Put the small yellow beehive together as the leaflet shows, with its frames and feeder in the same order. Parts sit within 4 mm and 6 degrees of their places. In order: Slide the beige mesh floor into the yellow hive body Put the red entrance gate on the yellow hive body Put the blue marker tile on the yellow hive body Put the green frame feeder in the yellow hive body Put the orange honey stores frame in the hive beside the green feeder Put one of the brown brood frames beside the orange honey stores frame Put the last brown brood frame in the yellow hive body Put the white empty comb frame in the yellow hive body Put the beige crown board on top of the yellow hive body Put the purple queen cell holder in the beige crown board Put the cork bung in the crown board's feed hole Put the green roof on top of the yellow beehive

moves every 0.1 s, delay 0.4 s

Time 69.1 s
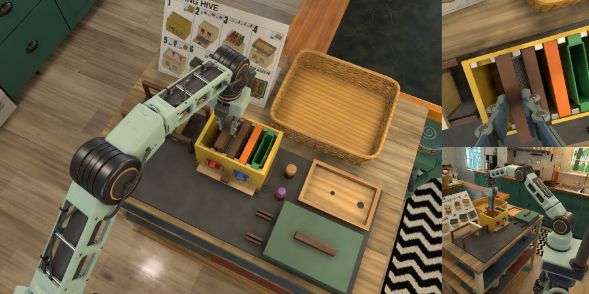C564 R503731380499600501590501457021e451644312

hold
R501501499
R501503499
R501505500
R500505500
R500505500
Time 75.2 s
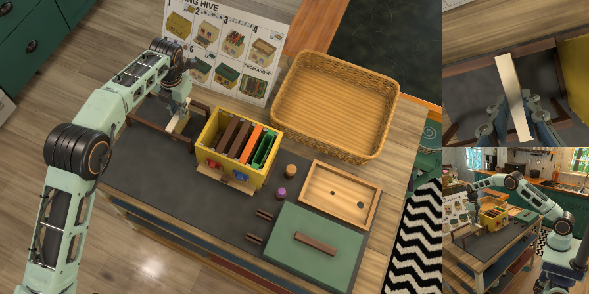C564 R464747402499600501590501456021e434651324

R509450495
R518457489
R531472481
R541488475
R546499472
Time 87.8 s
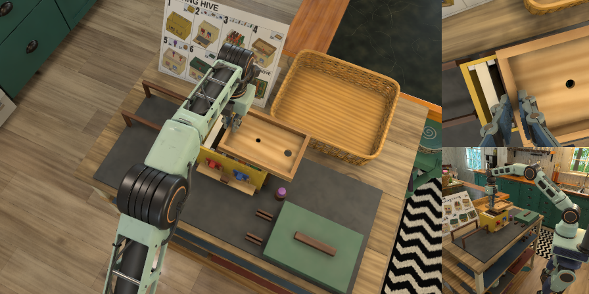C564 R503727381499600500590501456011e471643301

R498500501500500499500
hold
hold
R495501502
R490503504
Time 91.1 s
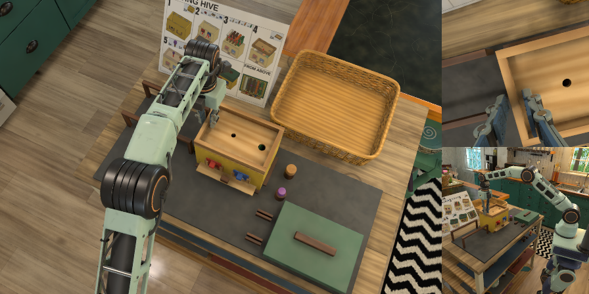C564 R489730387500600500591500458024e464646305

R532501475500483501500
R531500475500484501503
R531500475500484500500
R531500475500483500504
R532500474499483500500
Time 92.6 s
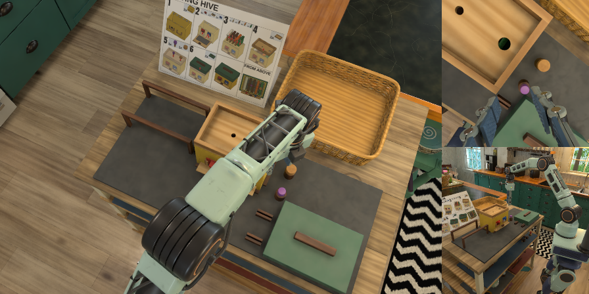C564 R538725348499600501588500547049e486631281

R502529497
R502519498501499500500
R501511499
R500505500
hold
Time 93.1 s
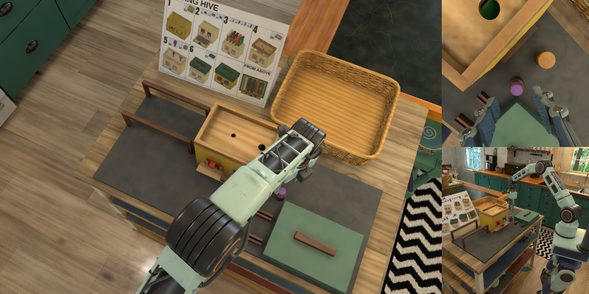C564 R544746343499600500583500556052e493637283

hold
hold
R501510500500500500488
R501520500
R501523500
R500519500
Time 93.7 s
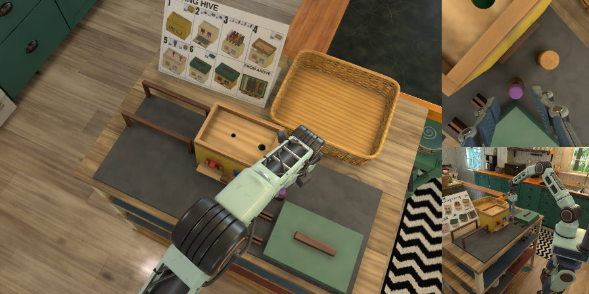C564 R544751343499600501583500556052e495639284

R500512500
R499507500
R500503500
R500501500
hold
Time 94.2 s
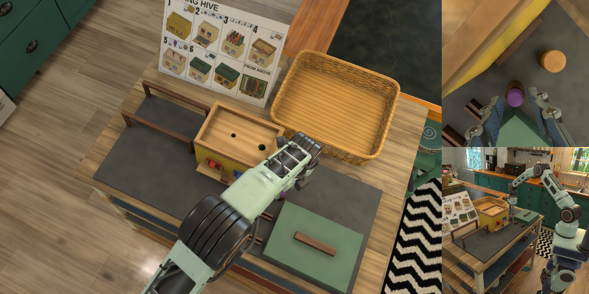C564 R545759343499600501583500556040e497643286

R500500500500500500460
hold
hold
hold
hold
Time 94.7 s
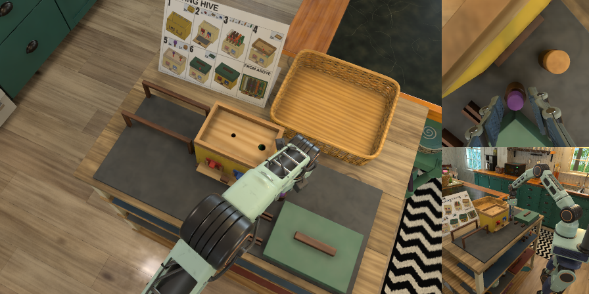C564 R544761343499600501583500556040e498644287

hold
hold
hold
R500484500
R500468500
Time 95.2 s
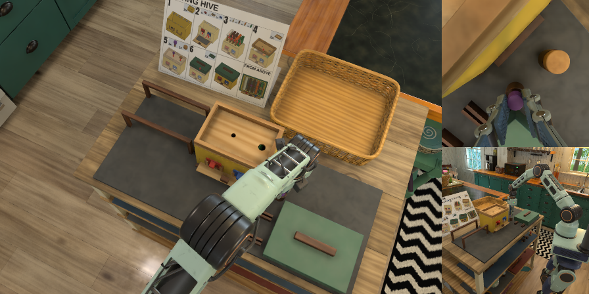C564 R544761343499600501583500556022e498644287

R500456500
R500453500
R501450500
R500450500
R495451505499498500500
R488455511499495500500
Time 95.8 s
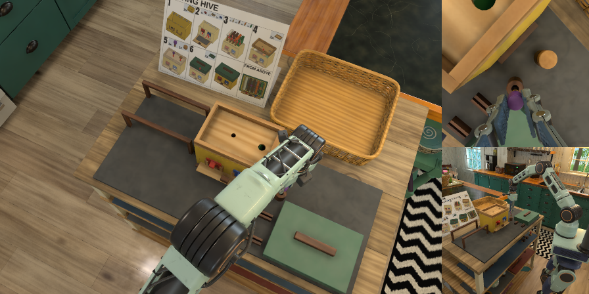C564 R545747343500600502583499556022e495639283

R479465521499491500500
R472476528500488500500
R467488534500486500500
R465496536500486500500
R464500536500485500500
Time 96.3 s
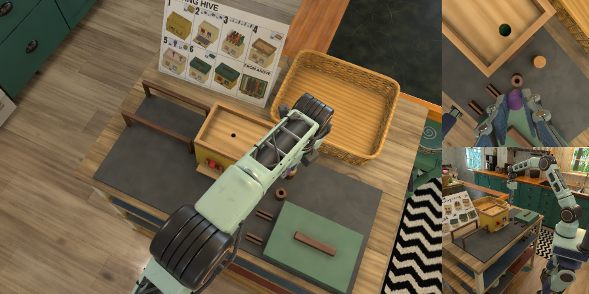C564 R541720346500600501579500561022e489631279

R464502535500485500500
R465504533501486500500
R468508531501487500500
R476513523500490500500
R483516516500493501500
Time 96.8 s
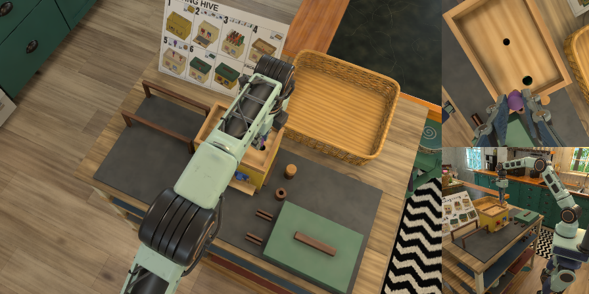C564 R524715363500600500562500578022e484634286

R492515509
R497510503501499500500
R500505500
hold
hold
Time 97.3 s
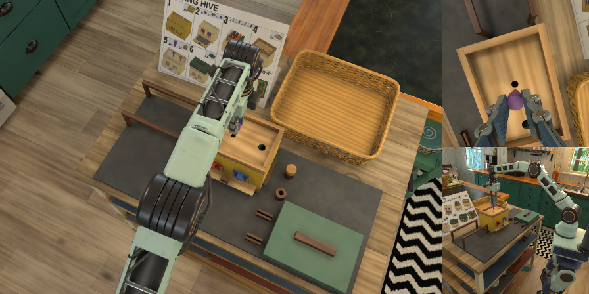C564 R508722377499600500544500590022e480641295

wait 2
R499501500
R497503500
R498504500
R499504500
R500505500
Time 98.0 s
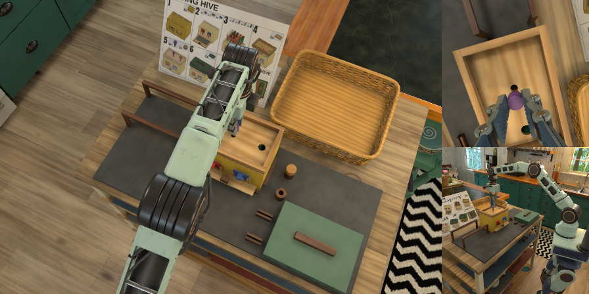C564 R508724378499600501543499590022e480641296

R500505500
R500505500
R500505499
R500505499
R500505500
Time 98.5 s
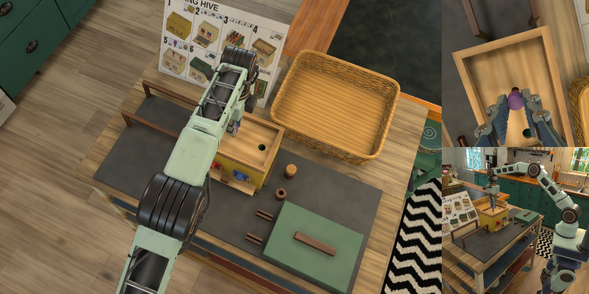C564 R507726378500600501543499590022e480641296

R500504501
R500504500
hold
R500501500
hold
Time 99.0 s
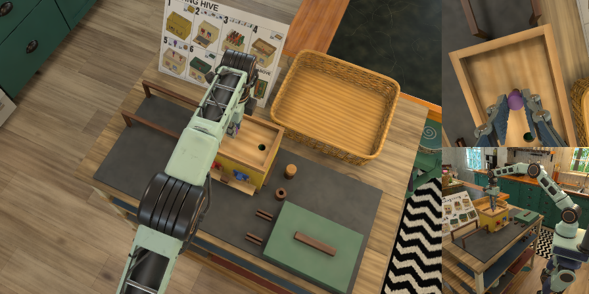C564 R507728378499600501543500590022e480642296

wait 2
R500501500
hold
R501503500
R500504500
R500505500
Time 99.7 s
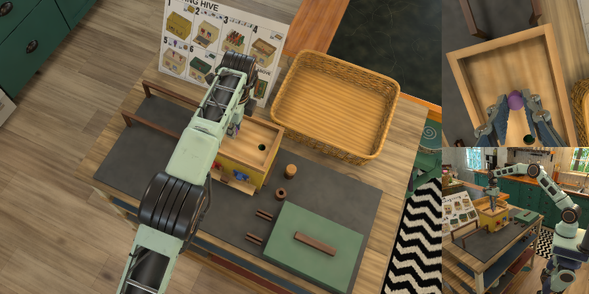C564 R507729378500600501543499590022e480642296

R500505500
R500505500
R500505500
R500504500
R500504500
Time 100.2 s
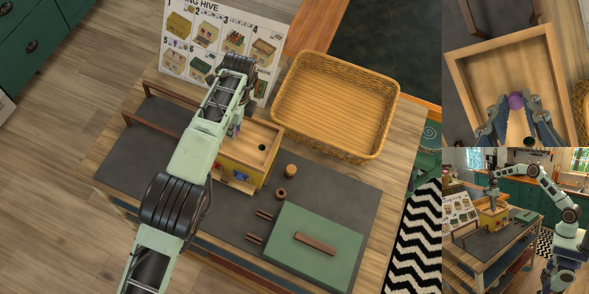C564 R508731378499600501543500590022e480642297

hold
hold
hold
R500500500500500500514
hold
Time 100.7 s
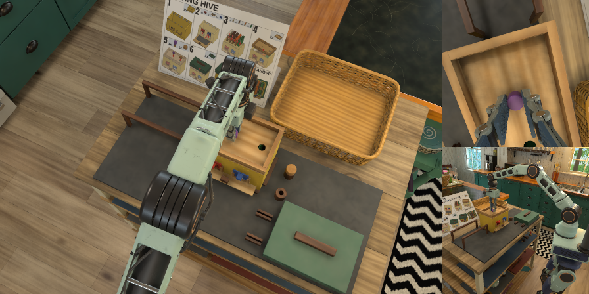C564 R508733378500600501543500590022e480643297

hold
hold
hold
hold
hold
hold
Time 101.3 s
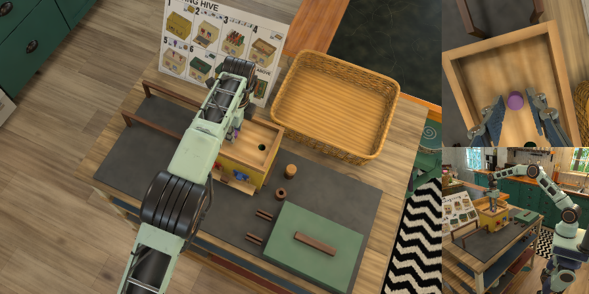C564 R508734378499600501544500590036e480643297

R506486498
R513472495500500500505
R527472489
R538482485500500500509
R546491483
R547498482500500500505
R547504481
R545509482499500500503
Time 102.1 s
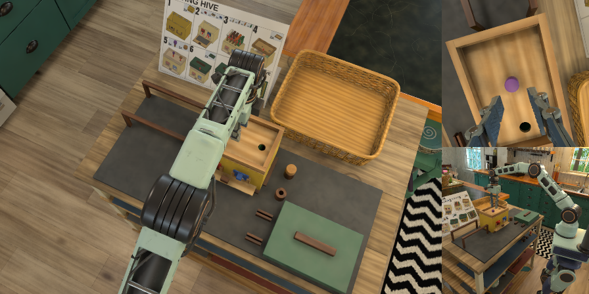C564 R514725375500600501543499590041e482641295

R540520485
R535531487
R525539491
R516541494
R509537496
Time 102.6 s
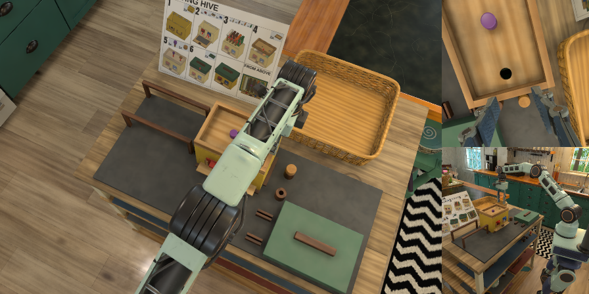C564 R539724366499600501543500590054e494646291

R505529498501499500503
R502520499
R501511499500500499500
R501505500
hold
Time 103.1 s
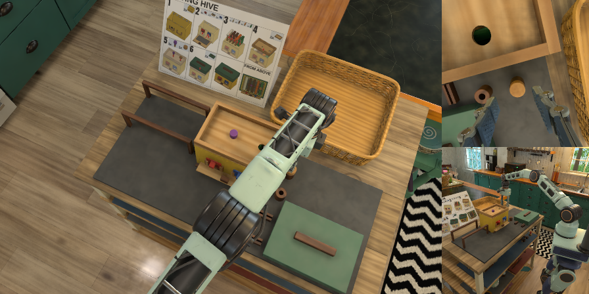C564 R552744361499600500543500590054e502655292

hold
hold
hold
hold
R501511499500500500491
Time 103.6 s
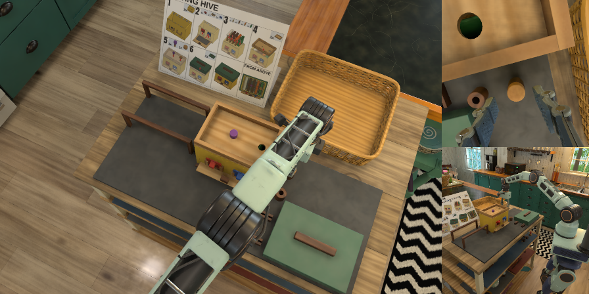C564 R553750361500600500543500590057e503657293

R502521499
R502523500
R501518500
R499513500
R500507500
R500503500
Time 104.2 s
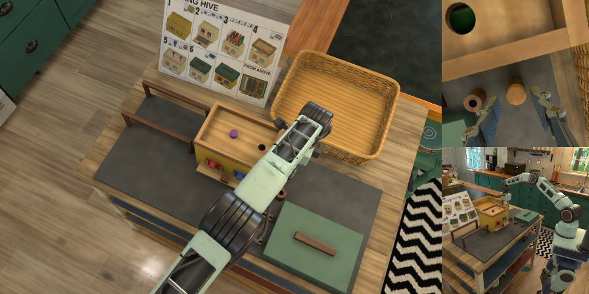C564 R553756361500600500543500590048e504659293

hold
R500500500500500500460
R500500500500500500460
R500500500500500500460
R500500500500500500462
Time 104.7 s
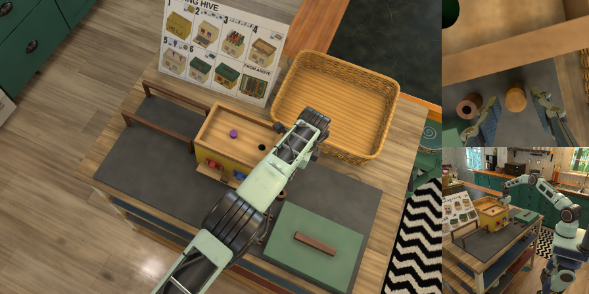C564 R553761361500600501543500590048e505662294

hold
hold
hold
hold
R500485500
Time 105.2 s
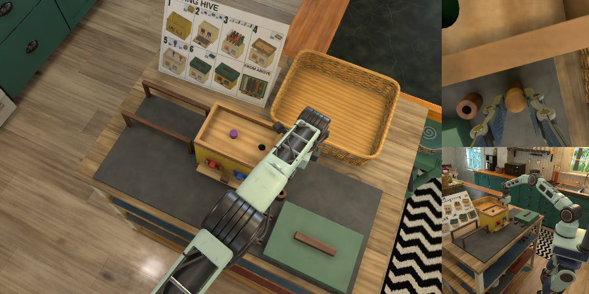C564 R553761361500600501543500590030e505662294

R500470500
R500458500
R500454500
R500451500
R498451500
R491454503
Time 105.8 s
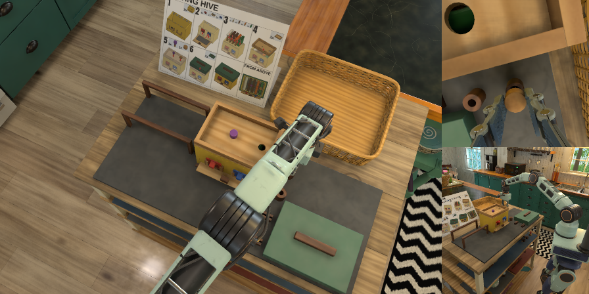C564 R553752361500600501543499590030e504659293

R482459506
R469471510
R460484512
R459500512
R464512511
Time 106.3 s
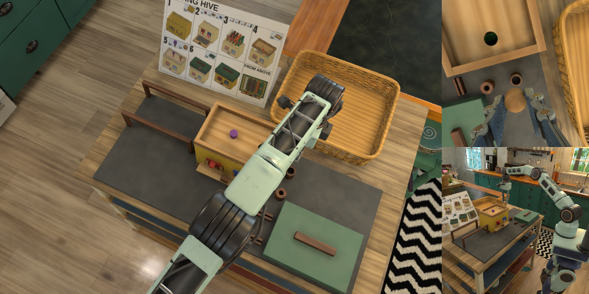C564 R550726361500600501543499590030e500650290

R475519508
R486521504
R494517501
R498511501501500501500
R500505500
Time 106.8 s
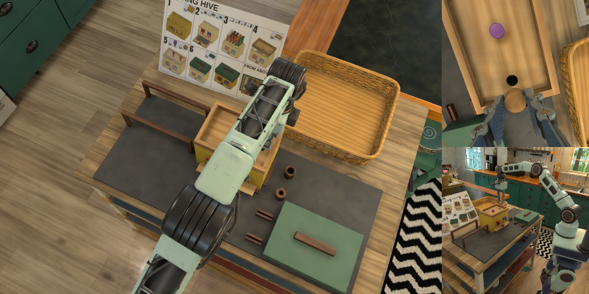C564 R532722367500600500543500590030e490642291

hold
hold
hold
R500500500
R500501501
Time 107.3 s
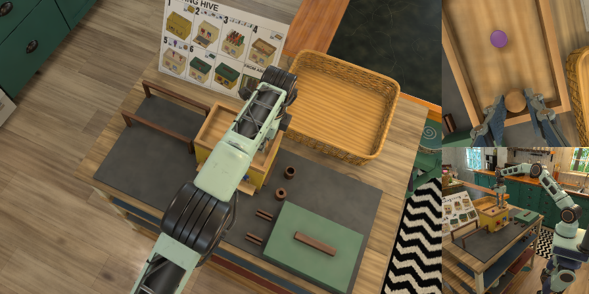C564 R528730368499600501543500590030e490642291

hold
R500503501
R500504500
R500505500
R500505500
R500505500
R500505500
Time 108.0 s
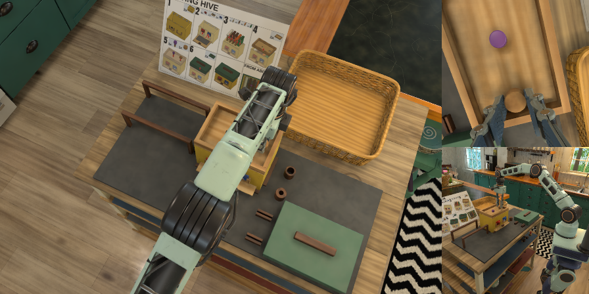C564 R528731368499600501543500590030e490643292

hold
hold
hold
R500500500500500500515
R500500500500500500514
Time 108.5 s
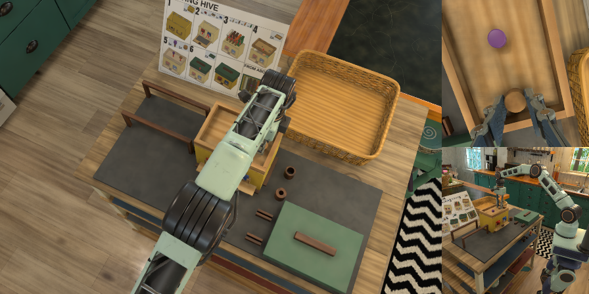C564 R528734368499600501543500590030e490643292

hold
R500500500
hold
hold
R503486495
R507472487
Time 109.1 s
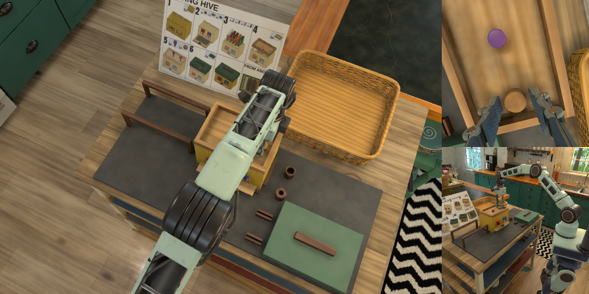C564 R528734368499600501543500590044e490643292

R515472474
R521482463500500500503e500479477
R525491456
R524497455499500500503
R525503455
R524508456
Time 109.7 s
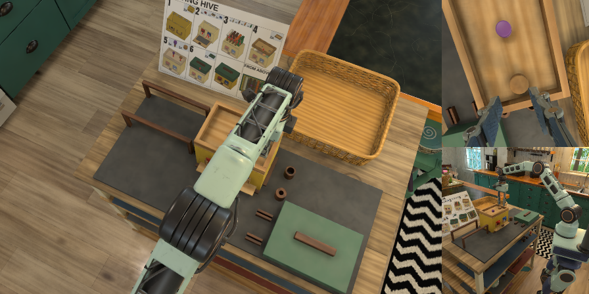C564 R531725362500600501543499590044e490638287

R524513456
R523516458500500501503
R522522460
R521526462
R519527463
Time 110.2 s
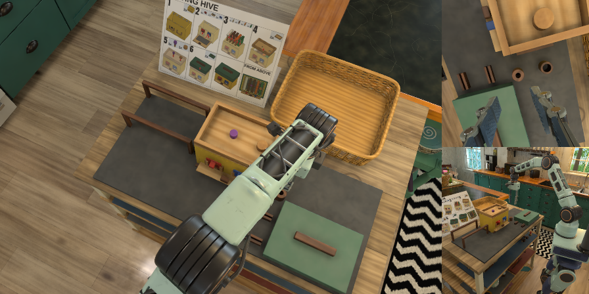C564 R545725338500600501543499590049e492629273

R518526465
R516522471
R512517479500500499503
R508512485
R505507491
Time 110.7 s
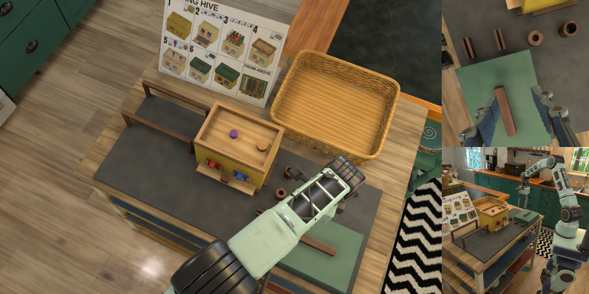C564 R557737316499600501543500590052e498629265

R502503496
R500501499
hold
hold
hold
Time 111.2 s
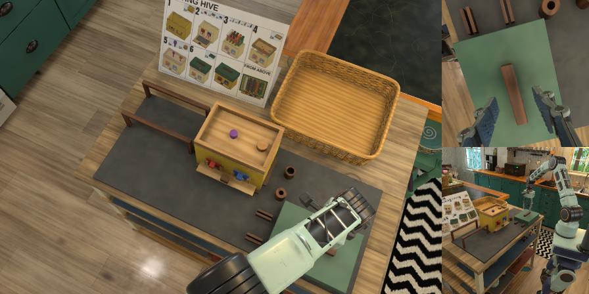C564 R563745305499600501543499590055e503630262

hold
R503512497500500500483
R505523495
R504527496
R501524499
R500517500
R500510500
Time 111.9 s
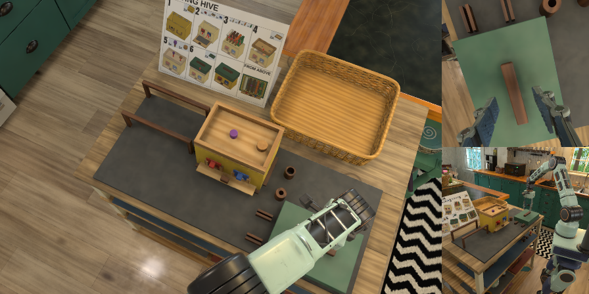C564 R564747305500600501543499590053e503631262

R500504500
hold
R500500500
R500500500500501500462
hold
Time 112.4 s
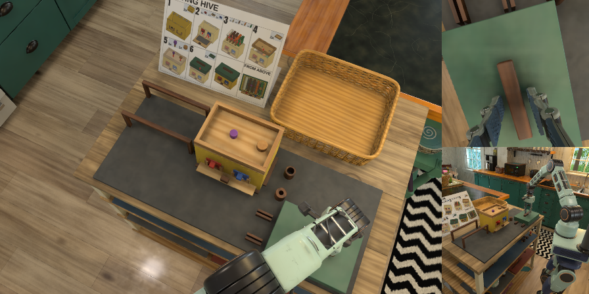C564 R565759304499600501543499590038e508636264

hold
hold
hold
hold
hold
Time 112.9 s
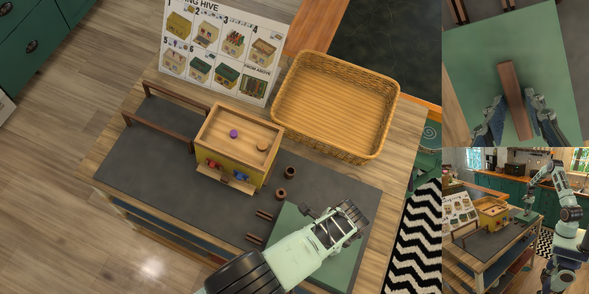C564 R565759304500600501544499590025e508636264

hold
R500484500
R501467500
R501454500
R501449500
R501448500
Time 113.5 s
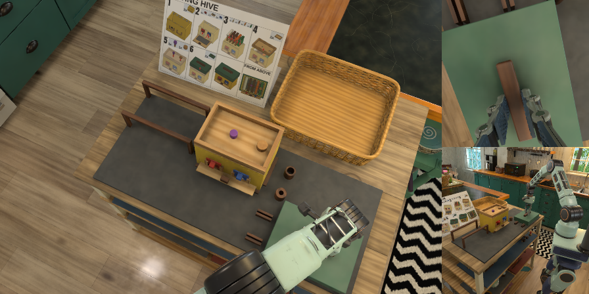C564 R565758303499600501544499590021e508636264

R500448501
R495450506
R491453514
R483464525
R476475534
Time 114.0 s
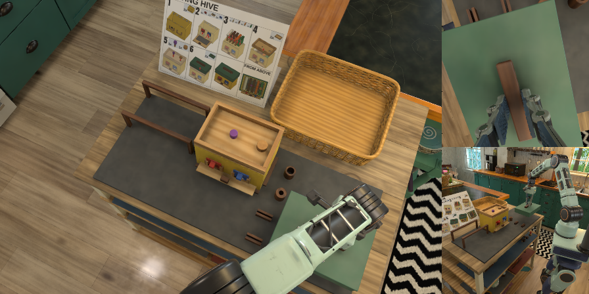C564 R565733303500600501544499590021e500627259

R471487539
R470495542
R469499542
R470499542
R470499542
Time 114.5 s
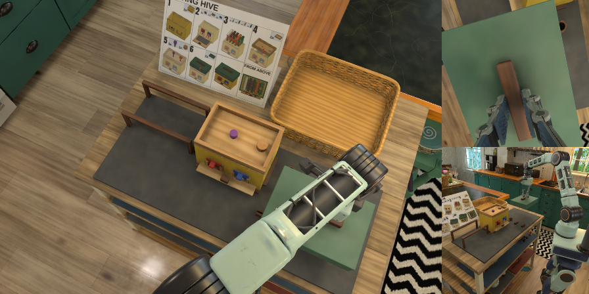C564 R556713316500600501544499590021e492622260

R469499543
R469499542
R470499541
R470499541
R470499541501499500500
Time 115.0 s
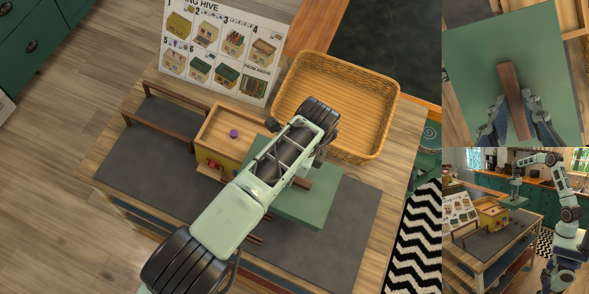C564 R539712339500600500544500590021e488624269

R470499540
R472500538
R477501531
R483503524
R489503516
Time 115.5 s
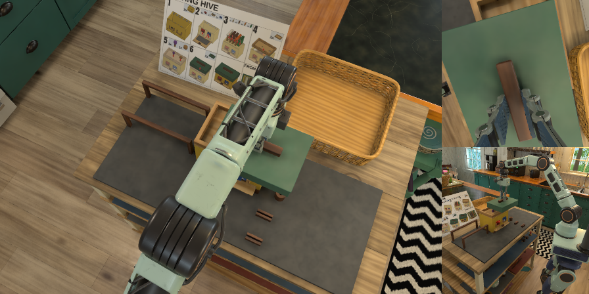C564 R522712362499600500543500590021e485631282

R494503508
R497502503
hold
hold
hold
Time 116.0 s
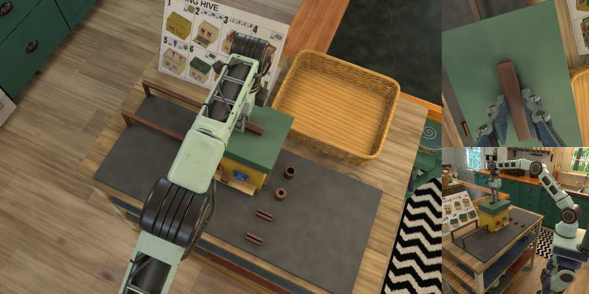C564 R512714375500600501543500590021e482639293

R500500499
R500502499
R500503500
R500504500
R500505500
R500505499
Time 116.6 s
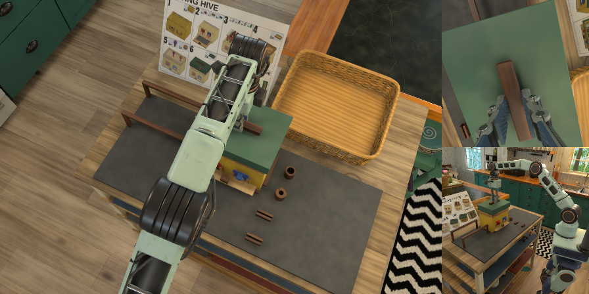C564 R512715376499600501543499590021e481639293

R500504499
R500503500
R500504500
R500505500
R500504500
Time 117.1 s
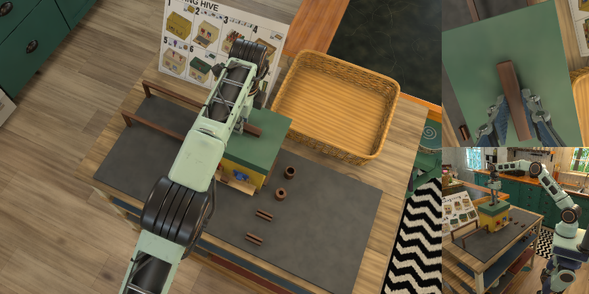C564 R512718376499600501543499590021e482640293

R500504499
R500504499
R500504500
R500504500
R499504500
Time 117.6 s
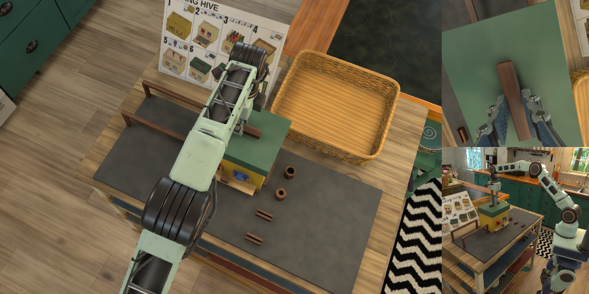C564 R512720376499600501543499590021e482640294

R499504500
R500504500
R500505500
R500504499
R500504499
